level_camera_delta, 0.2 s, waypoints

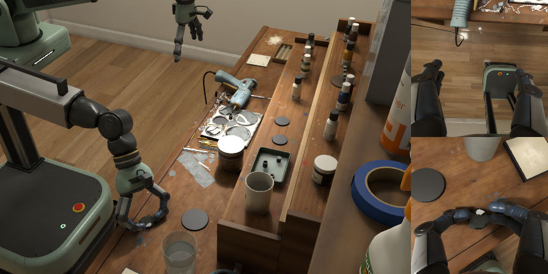R -141 771 593, 27 82 -50, -76 -13 -63, 31, tips 0 -24 129, 12 23 130, -12 25 131. L -67 632 1182, 0 100 0, -40 0 -92, 126, tips 0 75 145, 12 -74 147, -12 -74 147. Camera 779, -1 65 76, 100 2 0

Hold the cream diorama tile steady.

R500498500500500500497t500502500i500500500m500497499 L500500500
